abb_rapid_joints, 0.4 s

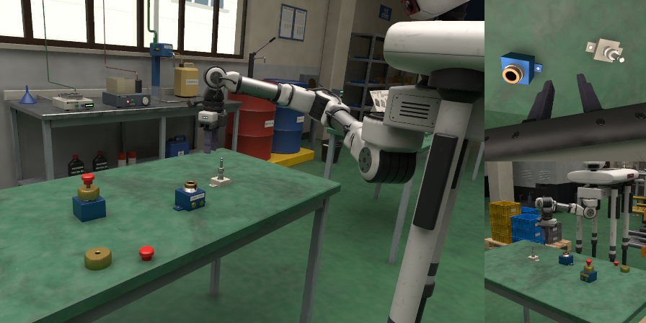R joints 46 101 -79 92 -79 100 -150, 774 9 155, 1 0 -100, 30 -95 0, 36. Torso joints 574. Base. Camera 42 879 446, 55 -79 -28, -81 -59 8
MoveAbsJ [46.2,100.7,-79.3,91.9,-78.9,99.7,-149.6], vmax, fine, tool0;
g_MoveTo 35.5;
Set_torso [574.0];
Set_base [0.0,0.0,0.0];

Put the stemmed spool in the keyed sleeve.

MoveAbsJ [51.5,99.8,-80.5,84.5,-80.9,99.9,-155.5], vmax, fine, tool0;
Set_base [-0.2,-0.2,0.0];
